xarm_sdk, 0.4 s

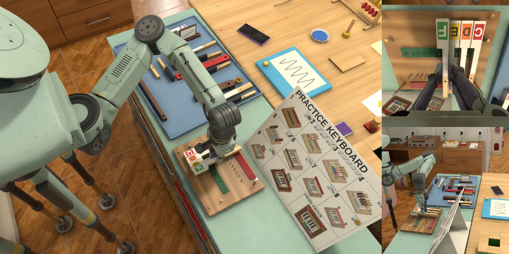R 575 -193 71, 0 1 -100, 0 100 1, 11. Base. Camera 293 -545 1012, 23 45 -86, 89 -46 0
arm.set_servo_cartesian([574.6, -192.9, 70.9, 179.7, 0.1, 179.8])
arm.set_gripper_position(80)
base.move(0.0, 0.0, 0.0)

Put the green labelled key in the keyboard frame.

arm.set_servo_cartesian([574.6, -192.9, 64.8, 179.7, 0.1, 179.9])
arm.set_gripper_position(1)
base.move(-0.1, 0.0, 0.0)
